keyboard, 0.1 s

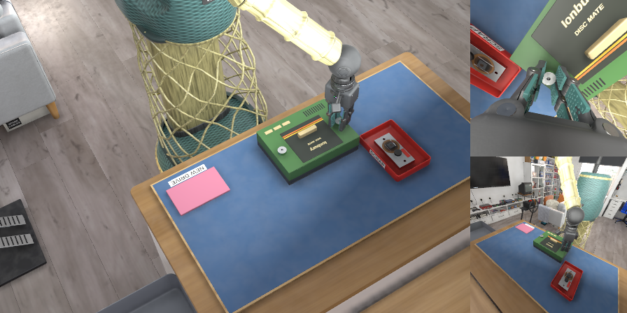R 181 1334 1153, -1 100 0, -82 -1 58, 21. Camera 1429, -7 79 61, 100 9 0

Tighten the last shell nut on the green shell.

> a1 s1 x6
